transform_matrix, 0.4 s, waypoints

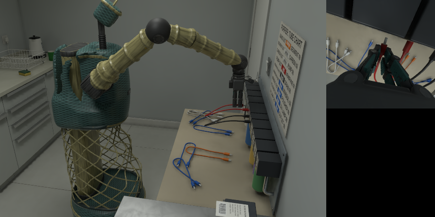R 858 -145 1045, 6 -1 -100, -3 -100 1, 12. Base. Camera 689 -1680 1688, -14 90 -41, 99 16 0
matrix: 0.998 -0.028 0.063 0.858 -0.027 -1.000 -0.012 -0.145 0.063 0.010 -0.998 1.045; gripper: 0.012
base: 0.000 0.000 0.000

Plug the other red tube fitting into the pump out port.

matrix: 0.998 -0.028 0.062 0.870 -0.028 -1.000 -0.012 -0.146 0.062 0.010 -0.998 1.045; gripper: 0.000
